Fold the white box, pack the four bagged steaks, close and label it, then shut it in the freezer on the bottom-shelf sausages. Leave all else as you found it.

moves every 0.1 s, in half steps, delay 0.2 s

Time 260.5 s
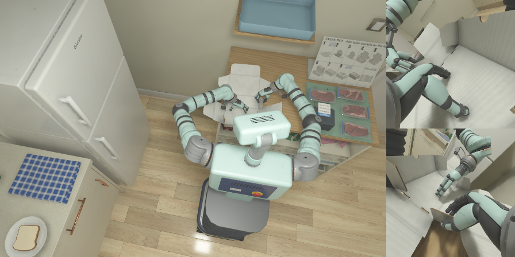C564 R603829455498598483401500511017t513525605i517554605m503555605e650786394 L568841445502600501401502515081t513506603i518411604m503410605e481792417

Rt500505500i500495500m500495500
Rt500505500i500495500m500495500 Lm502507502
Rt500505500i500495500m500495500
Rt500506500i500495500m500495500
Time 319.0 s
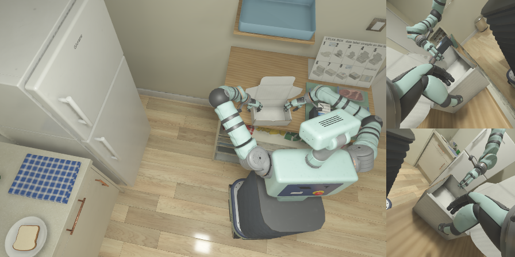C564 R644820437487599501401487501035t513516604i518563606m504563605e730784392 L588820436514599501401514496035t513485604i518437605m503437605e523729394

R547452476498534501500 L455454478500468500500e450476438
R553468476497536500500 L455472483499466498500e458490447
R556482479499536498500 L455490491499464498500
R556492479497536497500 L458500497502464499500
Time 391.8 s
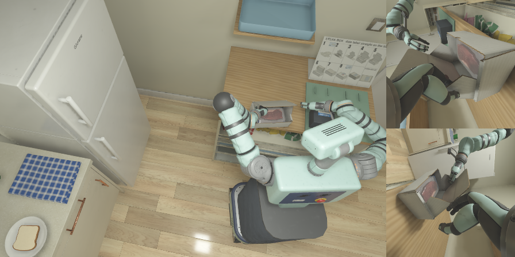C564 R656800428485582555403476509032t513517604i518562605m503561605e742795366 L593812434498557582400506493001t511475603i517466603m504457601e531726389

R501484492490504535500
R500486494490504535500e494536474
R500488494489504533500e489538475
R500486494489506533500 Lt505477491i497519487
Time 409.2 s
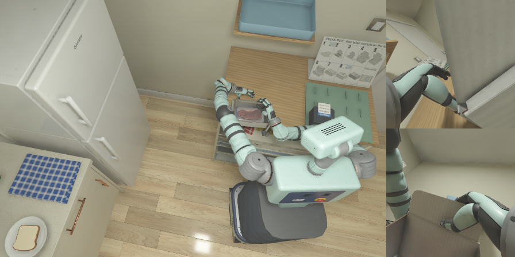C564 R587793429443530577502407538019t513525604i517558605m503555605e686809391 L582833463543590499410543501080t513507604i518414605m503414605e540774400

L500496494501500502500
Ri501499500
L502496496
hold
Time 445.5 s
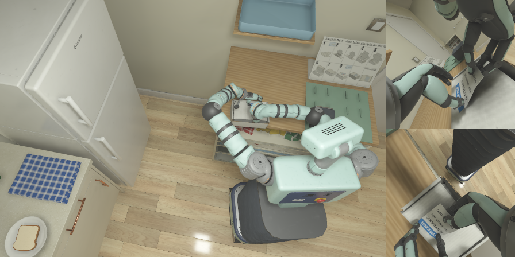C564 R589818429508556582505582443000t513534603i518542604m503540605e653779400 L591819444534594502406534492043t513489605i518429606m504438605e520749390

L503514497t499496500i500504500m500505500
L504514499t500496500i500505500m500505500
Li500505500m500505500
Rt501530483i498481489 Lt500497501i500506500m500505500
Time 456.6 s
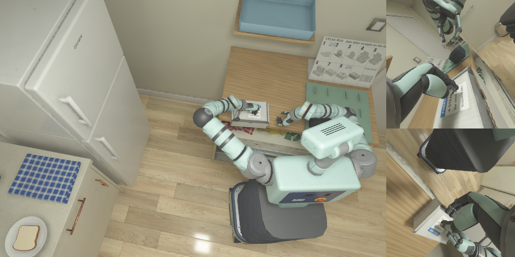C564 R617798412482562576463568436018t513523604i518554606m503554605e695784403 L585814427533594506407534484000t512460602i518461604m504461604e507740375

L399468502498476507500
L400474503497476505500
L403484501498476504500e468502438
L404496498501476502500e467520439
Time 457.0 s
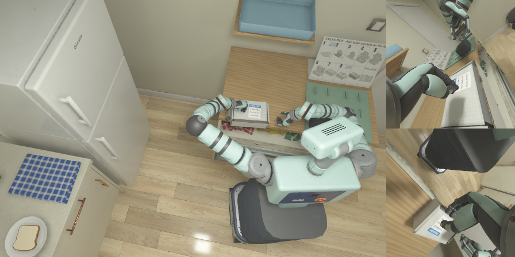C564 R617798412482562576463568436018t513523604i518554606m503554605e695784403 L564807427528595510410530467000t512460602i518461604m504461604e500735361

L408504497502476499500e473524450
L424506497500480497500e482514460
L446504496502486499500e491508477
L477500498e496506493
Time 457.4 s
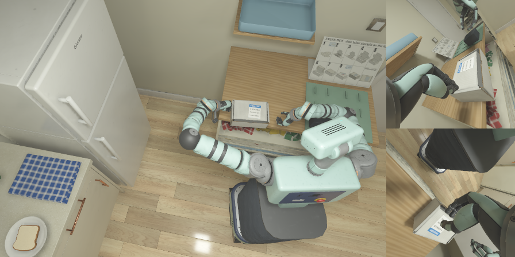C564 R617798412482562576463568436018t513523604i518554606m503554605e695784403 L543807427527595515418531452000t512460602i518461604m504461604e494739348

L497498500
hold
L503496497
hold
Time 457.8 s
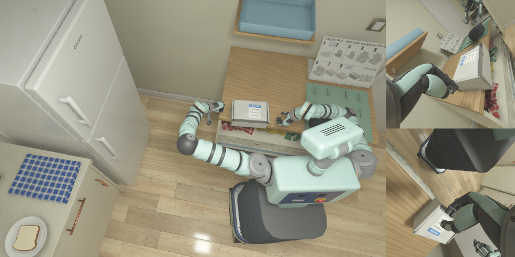C564 R617798412482562576463568436018t513523604i518554606m503554605e695785403 L538808427526595517420531448000t512460602i518461604m504461604e493739347

hold
R500498497
R500498497 L503496497
hold
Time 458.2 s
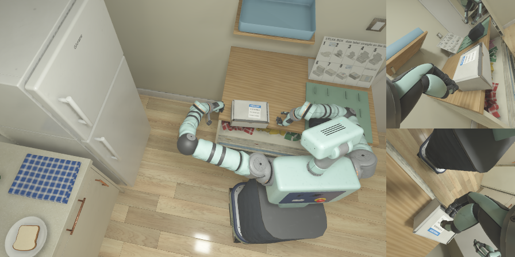C564 R617798412482562576463568436018t513523604i518554606m503554605e695784403 L538808427526595517420531448000t512460602i518461604m504461604e493739347

hold
Lt505477486i497517490m500507496
Lt504481490i498512494
Lt501501501i501487502m500489502
Lt499537504i501460501m498464503
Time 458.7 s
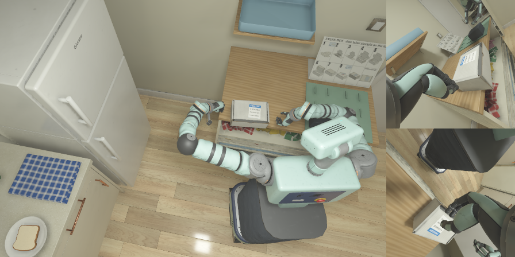C564 R617798412482562576463568436018t513523604i518554606m503554605e695784403 L538808427526595517420531448000t512460602i518461604m505461604e493739347

Lt499563493i501437488m500441495
Lt499563490i499443484m499441488
Lt501543484i498464484m499462486
Lt501521487
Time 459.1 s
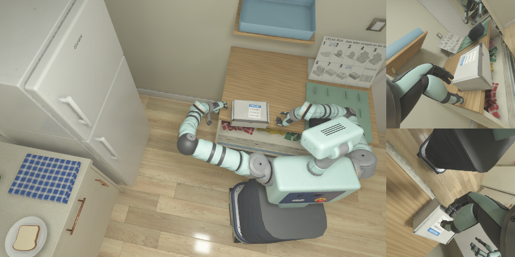C564 R617798412482562576463568436018t513523604i518554606m503554605e695784403 L538808427526595517420531448081t512510603i520405600m505410603e493739347

Li499494496m499492494
Lm499495496
R502496499t500498501i500503500m500502500 L502496496t500501500i500502502m500501502
R497484500501500507500t500493501i500508500m500508500 L504502489503496495500t500493506i500507505m500504504
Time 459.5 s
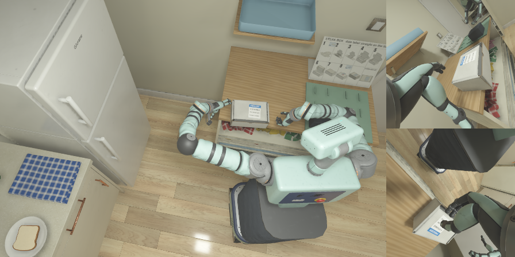C564 R617798412482562576463568436018t513523604i518554606m503554605e695784403 L538808427526595517420531448081t513530590i518390590m504391592e493739347

R490468501501500517500t500487500i500513500m500513500 L504508480509492489500t500490508m500510508
R484450503501502526500t500484500i500516500m500517500 L503514469514488483500i500507505m500506504
R480438504503502531500 L503520461519486479500t500499500i500505503m500505503
R478436505503500534500e486522496 L502522459519486479500t500502498i500504503
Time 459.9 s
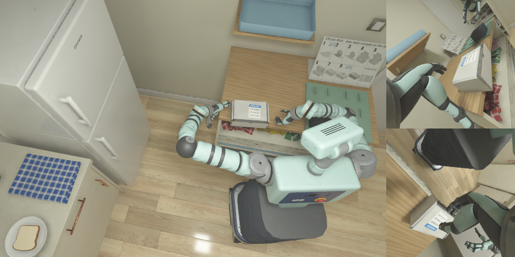C564 R614792412475559577455563437040t512513605i518566606m503566606e695785403 L538810423532591525426541446081t513523597i518397595m503398598e492742342

R480436507503500534500e482526494 L503524461517484477500t500501499
R480434507504502536500e479522494 L505524462519484476500m500501501
R480434507504502536500e475522495 L505524462520484478500t500498502
R472438508503500534500 L507524462522482479500t499500500i500501500
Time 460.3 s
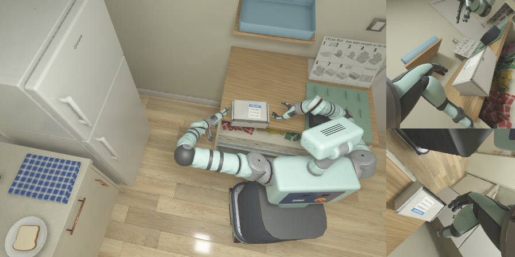C564 R609778414462550578440550438055t512506605i518572606m503573605e691789402 L539816415543580541441560446081t513523596i518401598m503400599e490744336

R464440510503500534500 L509524464522482479500t500496502i500504502m500503501
R454442510504502533500 L518524469524482482500t500499501i500499500m500501500
R444448511504502533500 L532522476524480485500i500499500m500499500
R439452512503500531500e456504498 L537520479525478486500m500499499
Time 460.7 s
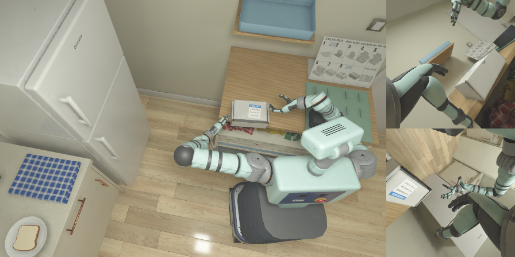C564 R600764416451538578429534439055t512506605i518572606m503573605e683792401 L542821408548564560460577450081t513520598i518403599m504402600e489750339

R439452512503500531500e475486505 L540520479527478488500m500499500
R438452511503502531500e482478507 L541520481524478488500
R435452510504502533500e485472510 L541520481524478488500
R435452510506500532500e485468510 L541520481524478488500
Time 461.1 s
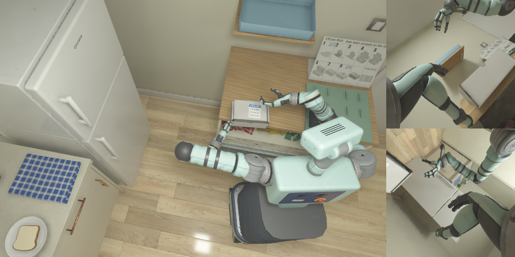C564 R585754420444525579422517440055t512506605i518572606m503573605e675789402 L550826405542546578476589460081t513521598i518401599m504400599e490764349

R435454510505500530500e482464510 L541522481525478486500
R450464509502500524500e488468508 L544520484525476489500
R470476505503500516500e495476507 L548518488523476491500
R487486500502500509500e500488503 L565514500522476492500
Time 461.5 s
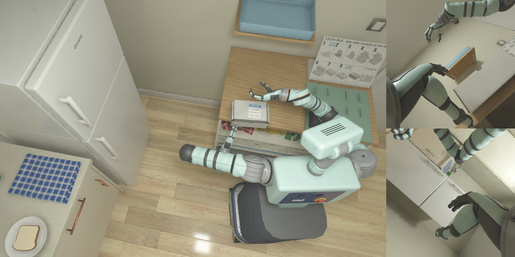C564 R571744422441512580420502441055t512506605i518572606m503573605e672781404 L558831402530527592491596475081t513521598i518401599m504400600e495786352

R497494497501498504500e500496500 L584512515520476493500
L581508521517478496500
L565506515513482500500
L538502507507490499500
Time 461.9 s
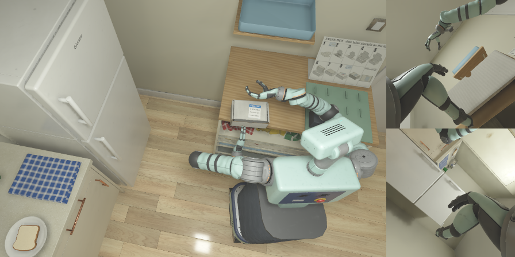C564 R569743423440509580420499440055t512506605i518572606m503573605e672779405 L573834405513510599499599490081t513521598i518401599m503400600e507810353

R500498497 L513498502
hold
hold
hold
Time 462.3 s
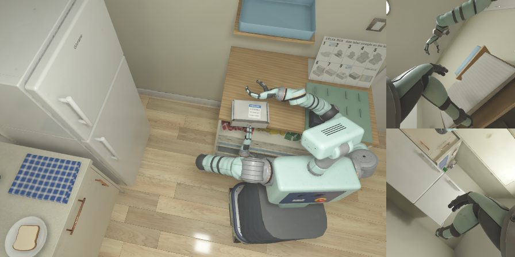C564 R569743423440509580420499440055t512506605i518572606m503573605e672779405 L578834406509507599500600493081t513521598i518401599m503400600e512815352

hold
R506496498
R506496498 L504498499501500502500
hold
L502498499
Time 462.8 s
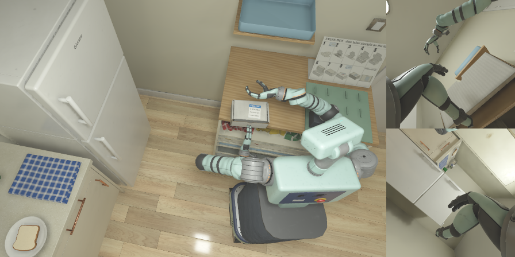C564 R569743423440509580420499440055t512506605i518572606m503573605e672779405 L578834407509507599500600493081t513521598i518401599m503400600e512815353

hold
hold
L504496520e505494525
L506498545e514490541
L508498556
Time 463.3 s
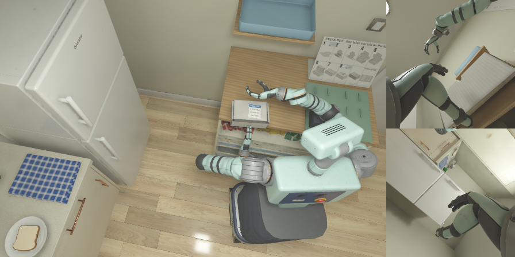C564 R569743423440509580420499440055t512506605i518572606m503573605e672779405 L578834407509507599500600493081t513521598i518401599m503400600e513815355

L508498559
L508498546
L506496529
L503496513
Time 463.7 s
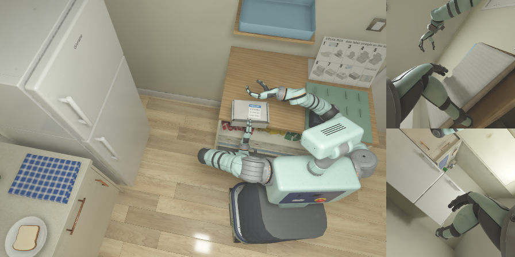C564 R570743423440509580420499440055t512506605i518572606m503573605e672779405 L579835420509506599500600494081t513521598i518401599m503400600e516813363

hold
hold
hold
L502496499t500497501i500504502m500503502
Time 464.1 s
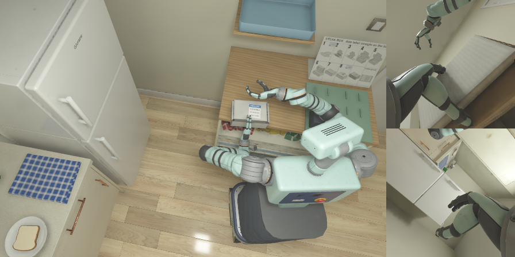C564 R569743423440509580420499440055t512506605i518572606m503573605e672779405 L580835423509507599500600493081t513521598i518401599m503400600e517812364

Lt500494503i500506504m500506504
hold
Lt500497502i500506504m500506503
Li500508503m500506502
Lt500499500i500508503m500506502
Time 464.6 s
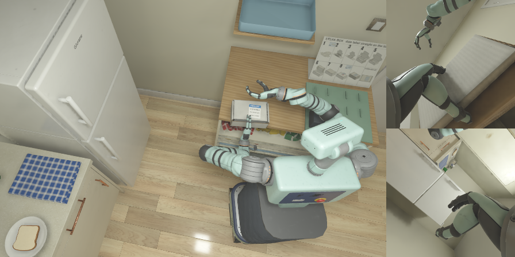C564 R569743423440509580420499440055t512506605i518572606m503573605e672779405 L580835423509507599500600493081t513516601i518406602m504406603e517812364

Lt500496502i500506502m500505501
Lt500494502i500504500m500504500
Lt500495502i500498499m500505500
Lt500495502m500506500
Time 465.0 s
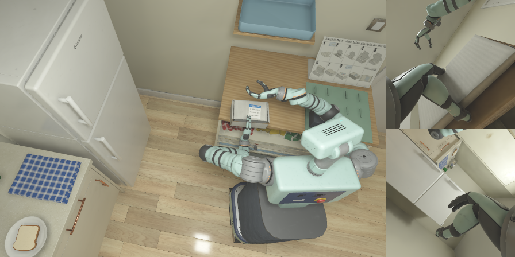C564 R570743423440509580420499440055t512506605i518572606m503573605e672779405 L580834423509507599500600493081t513513602i518416606m504413605e517812364

Lt500502499m500506500
Lm500506500
Lm500506500
Lt500498501m500501501
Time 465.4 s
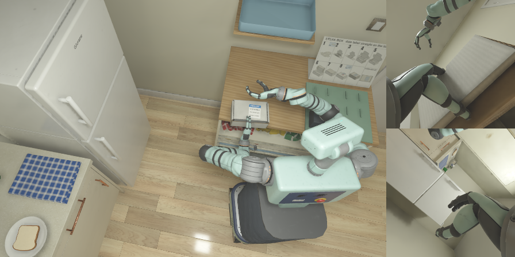C564 R569743423440509580420499440055t512506605i518572606m503573605e672779405 L580834423509507599499600493081t513514602i518415605m504419605e517812364

Lt500480506i500507502m500504500
Lt501465506i499517503m500509500
Lt502454503i499525503m500515499
Li499525502m500516499
Lm500517498
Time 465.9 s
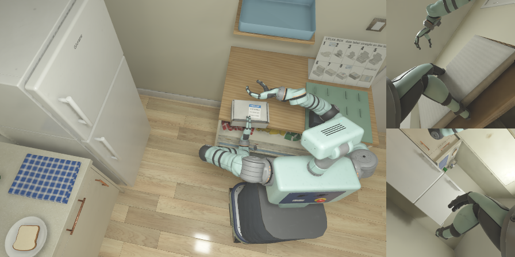C564 R569743423440509580420499440055t512506605i518572606m503573605e672779405 L579835423509507599499600493077t512508604i518417606m504420605e517812364

Lt502463500i499525501
Lm500518498
hold
hold
hold
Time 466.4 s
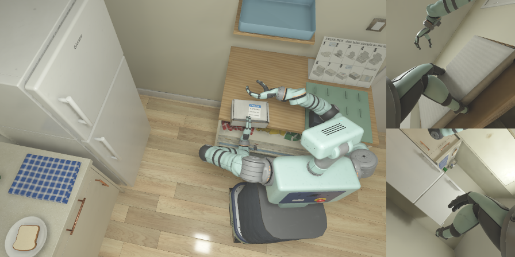C564 R569743423440509580420499440055t512506605i518572606m503573605e672779405 L580835423509507599499600493071t513503605i517419606m503420605e517812364

L503490497
L503482497502500499500
L502476496504500499500
L502472496
L502474496504500499500
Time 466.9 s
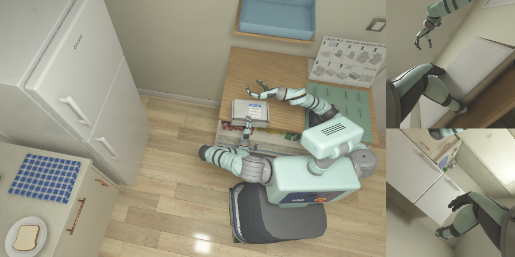C564 R569743423440509580420499440055t512506605i518572606m503573605e672779405 L580833423509506599500600494070t513503605i517420607m503421606e516812364

L502478496e499494508
hold
L502492499503500500500t501465500i500522501
hold
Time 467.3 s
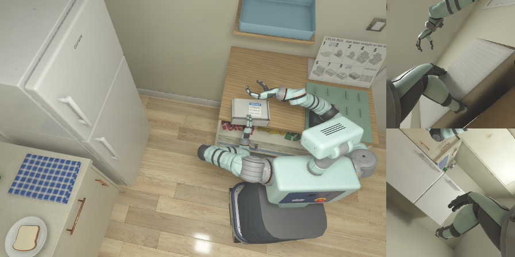C564 R569743423440509580420499440055t512506605i518572606m503573605e672779405 L580829423509504599500600496070t513503605i517421607m503421606e515810365

hold
L498480486504502499500
L494462471506504498500
L490450464507504499500
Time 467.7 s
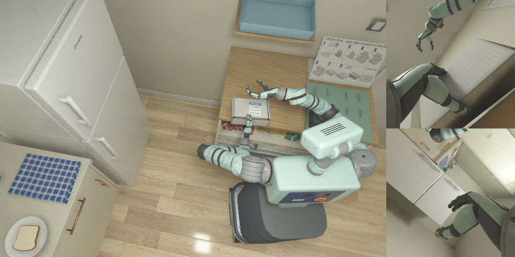C564 R569743423440509580420499440055t512506605i518572606m503573605e672779405 L579828422509504599500600496070t512504605i518421607m503421606e514809364

L490446461507502499500
L494458471507490499500
L500474484504476499500
L504484492503468500500e523540481
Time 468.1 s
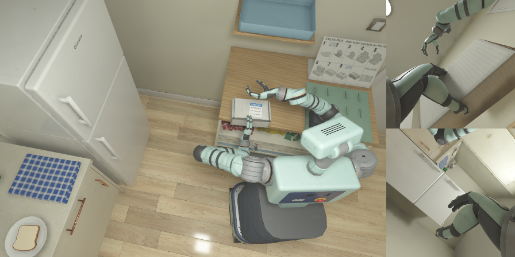C564 R569743423440509580420499440055t512506605i518572606m503573605e672779405 L577818415510501599500600499070t512504605i518421607m503421606e508807359

L502488493503466500500e530546480
L500488494503464500500e535550473
L500490494502462499500t502466500e541552471
L502488493502462499500
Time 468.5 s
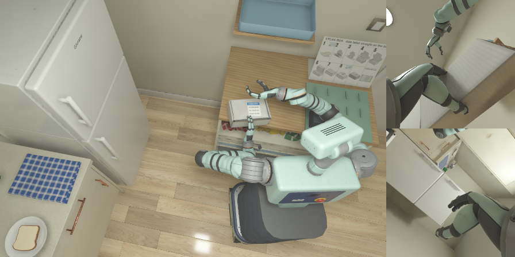C564 R570743423440509580420499440055t512506605i518572606m503573605e672779405 L576816414486500599500600500070t512504605i518421607m503421606e514817354

L502490493503464500500
L503490495503464500500
L505490496501466502500
L502490496500472500500
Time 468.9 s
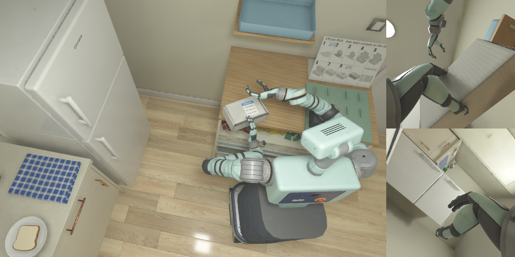C564 R569743423440509580420499440055t512506605i518572606m503573605e672779405 L575814413458500591501600500070t512505604i518422607m503422606e525828347

L502492496502478499500
L502492496503488500500
L502494496501496502500
hold
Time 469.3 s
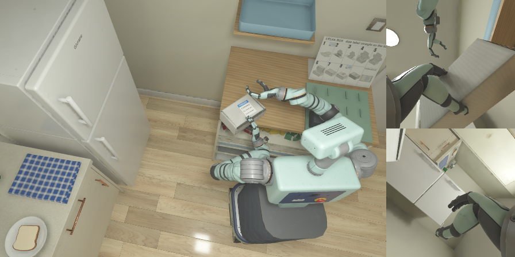C564 R570743423440509580420499440055t512506605i518572606m503573605e672779405 L574813412441501581501600500070t512505604i518422607m503422606e534833343

hold
B500501501
B502507508
B506519520
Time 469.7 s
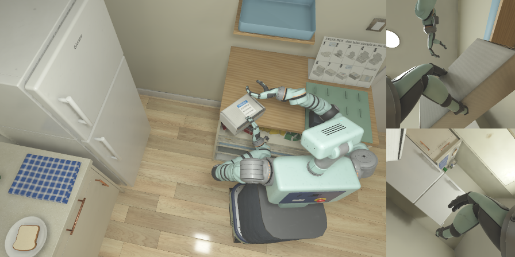C564 R569743423440509580420499440055t512506605i518572606m503573605e672779405 L574813412440501580501600499070t512505604i518422607m503422606e534833343

L494498500503500500500 B509532534
B512543545
B514551554
Lt503466501i498520501m500515499 B515556559
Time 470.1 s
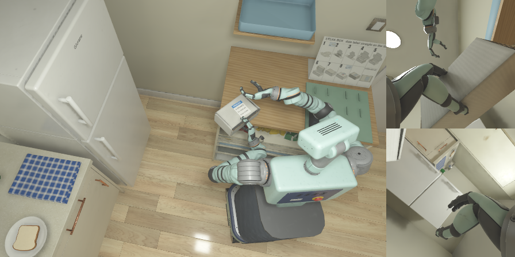C564 R553743421434508575425499434055t512506605i518572606m503573605e650779412 L558813410434500575500600500070t512505604i518422607m503422606e518833338

B515557560
B514554558
B513548552
B511539542
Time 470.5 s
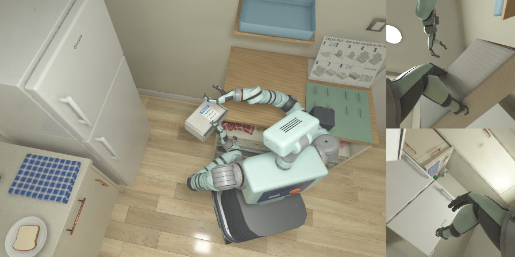C564 R508743412422509562438499422055t512506605i518572606m503573605e607779421 L515813402422501562501600500070t513505604i517422607m503423606e491833323

B508528529
B504514515
B504507508
B510510514
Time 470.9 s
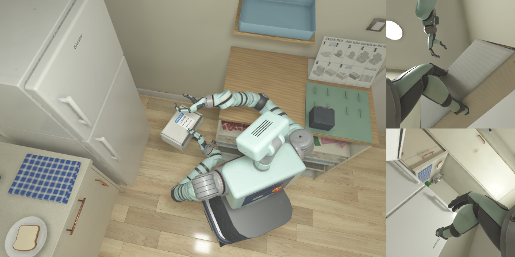C564 R481743401415509553447500415055t512506605i518572606m503573605e585779423 L490814393415501553501600500070t513505604i517422607m503423606e479833314

B519519526
B527529538
B534537547
Lt500466501i500520501m501514498 B539542554
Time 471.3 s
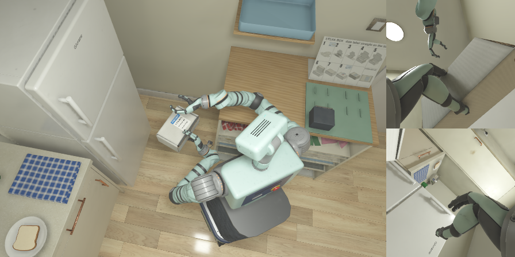C564 R474742399412508547453499412055t512506605i518572606m503573605e566779427 L482812391412499548499600500070t514505604i517422607m503423607e468833311

B540543557
B538542555
B535539551
B530533543
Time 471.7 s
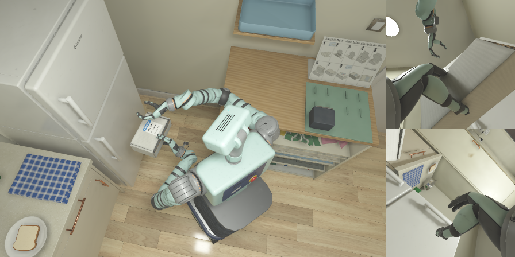C564 R433744390406509532468499405055t512506605i518572606m503573605e524779432 L444814383405501532501600500070t513505604i517422607m503423606e448833302

B523525532
B515515520
hold
hold
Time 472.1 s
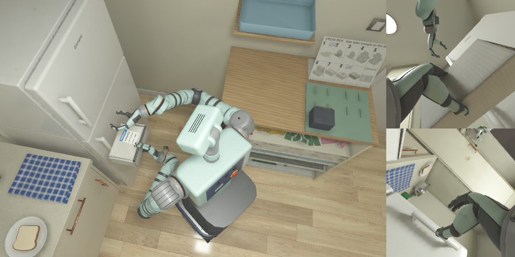C564 R409743377403509521479499402055t512506605i518572606m503573605e499779432 L420814372402501521501600500070t512505604i517422607m503423606e436833294

hold
hold
hold
hold
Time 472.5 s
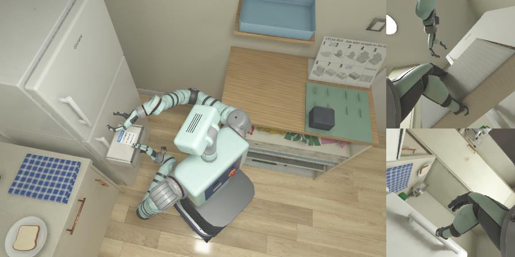C564 R411742378402508520480499402055t512506605i518572606m503573605e498779432 L422813373402500520500600500070t512505604i517422607m504423606e436833294

hold
hold
hold
hold
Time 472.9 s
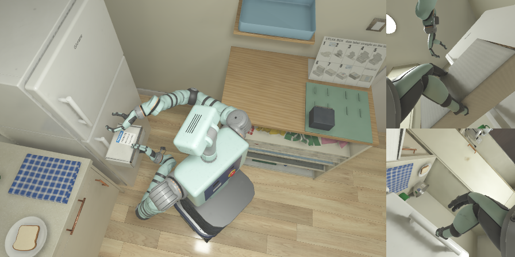C564 R409743377402509520480499402055t512506605i518572606m503573605e498779432 L420813372402500520501600500070t512505604i517422607m504423606e436833294

R480500504
R454502508t501507500i500497500m500498500e490476498
R431504511t500502500i500499500e485460494
R418504515t500507500i500496500m500497500e480448488
